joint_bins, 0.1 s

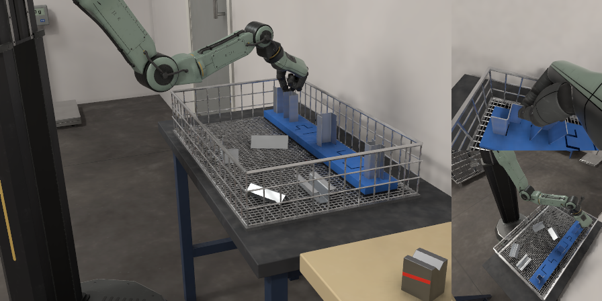R joints -41 26 81 4 -65 30, 576 493 124, -14 35 -92, 95 31 -2, 0, tips 20 49 149, 22 64 151, 8 54 75, -14 51 67. Torso joints 649. Base. Camera 709 -1371 644, -17 92 -36, 98 17 -4

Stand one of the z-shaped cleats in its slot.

128 128 128 128 128 128 0 128 126 129 128 130 129 128 128 128 128 128 128 128 128 128 128
